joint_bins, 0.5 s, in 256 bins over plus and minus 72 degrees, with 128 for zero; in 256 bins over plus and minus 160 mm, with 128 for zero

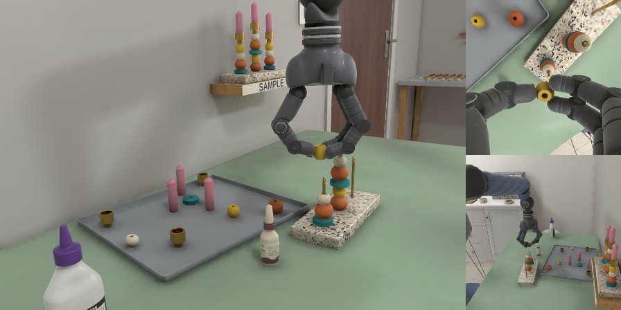R joints 123 49 -120 127 -74 14 -40, 605 -271 152, 0 1 -100, -91 -42 0, 13, tips 0 -20 159, 15 16 160, -15 16 160. Torso joints 474. Base. Camera 461 390 343, 40 -87 -27, -91 -41 -4

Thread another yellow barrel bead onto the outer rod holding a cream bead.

127 129 128 129 128 126 127 0 128 128 128 128 128 128 128 128 128 128 128 128 128
